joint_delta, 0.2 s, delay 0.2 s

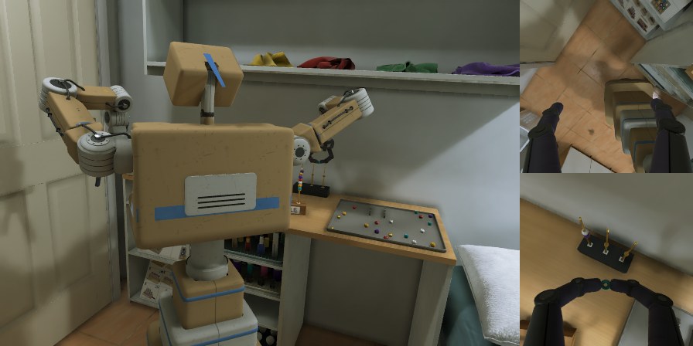R joints 6 120 -12 96 -51 15 -145, 392 -632 173, 44 -16 -88, -34 -94 0, 9, tips 0 -14 129, 0 12 130. L joints 122 25 -105 98 -84 25 -110, 409 216 137, 0 0 -100, 0 -100 0, 126, tips 0 75 146, 0 -74 147. Torso joints 387. Base. Camera -936 276 521, 88 -41 -25, -41 -91 5

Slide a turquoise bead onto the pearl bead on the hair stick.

R200568650251643706357491t500504498i500494496 L500501501501500501501500 B500500500
